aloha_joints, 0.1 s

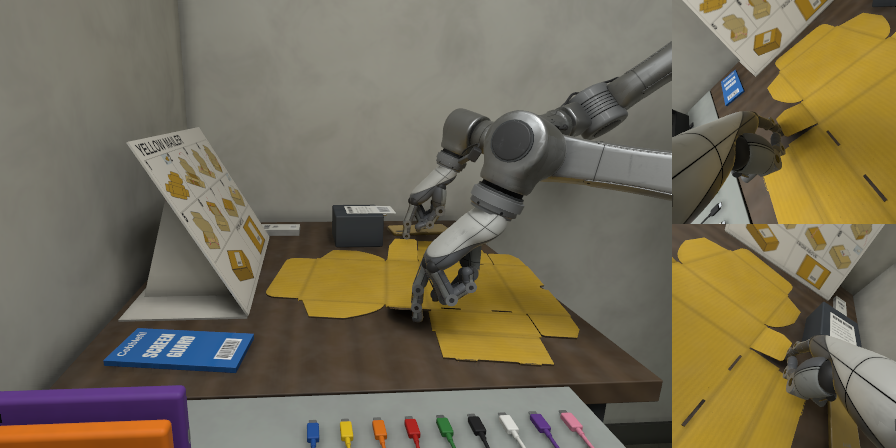R joints 39 32 -48 77 36 -68 43, 695 -223 41, -27 -1 -96, 96 3 -27, 0, tips 27 86 102, 28 119 131, 5 44 70, -11 41 64. L joints 34 19 -36 78 20 -78 42, 679 165 42, -27 -1 -96, -96 -5 27, 0, tips 27 -85 102, 29 -118 131, 5 -44 70, -11 -41 64. Torso joints 858. Base. Camera 773 759 315, 14 -96 -26, -99 -15 1
[0.589, 0.324, -0.626, 1.358, 0.354, -1.365, 0.730, 0.00, 0.027, -0.085, 0.102, 0.029, -0.118, 0.131, 0.005, -0.044, 0.070, -0.011, -0.041, 0.064, 0.683, 0.551, -0.844, 1.348, 0.623, -1.192, 0.743, 0.00, 0.027, 0.086, 0.102, 0.028, 0.119, 0.131, 0.005, 0.044, 0.070, -0.011, 0.041, 0.064, 0.858, 0.000, 0.000, 0.000]

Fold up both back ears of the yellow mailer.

[0.587, 0.315, -0.632, 1.404, 0.323, -1.381, 0.750, 0.00, 0.027, -0.085, 0.103, 0.032, -0.118, 0.131, 0.005, -0.044, 0.069, -0.011, -0.040, 0.063, 0.678, 0.549, -0.845, 1.405, 0.582, -1.210, 0.778, 0.00, 0.027, 0.085, 0.102, 0.031, 0.119, 0.131, 0.006, 0.043, 0.070, -0.011, 0.041, 0.063, 0.858, 0.000, 0.000, 0.000]
